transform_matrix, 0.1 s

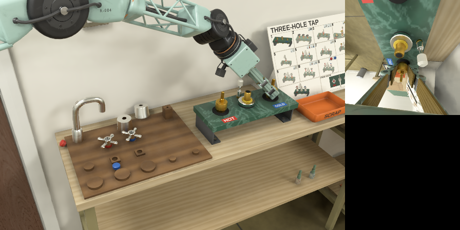R 1324 219 111, 68 -10 -72, 15 99 0, 38. Camera 588 -576 720, 35 74 -57, 91 -42 1
matrix: -0.715 0.148 0.684 1.324 0.106 0.989 -0.103 0.219 -0.691 -0.001 -0.723 0.111; gripper: 0.038

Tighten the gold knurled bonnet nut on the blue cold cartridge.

matrix: -0.725 0.149 0.672 1.324 0.111 0.989 -0.100 0.218 -0.680 0.002 -0.733 0.110; gripper: 0.026
